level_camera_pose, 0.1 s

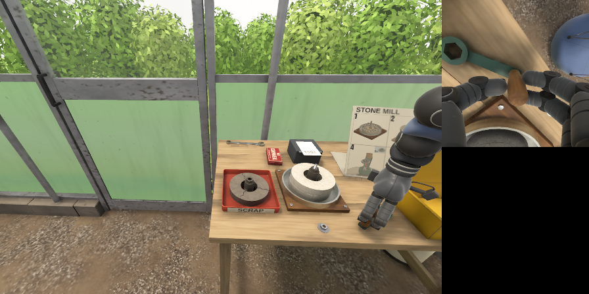R 456 485 354, -5 100 -6, -70 -7 -71, 19, tips 0 -23 158, 15 19 160, -15 19 160. Base. Head 7 32. Camera 1331, 0 54 84, 100 1 0
R614621339495600494430493429019t500500500i500500500m500500500 B500500500 E500500

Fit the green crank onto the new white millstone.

R614621339495600494430493429001t500502499i500497499m500497499
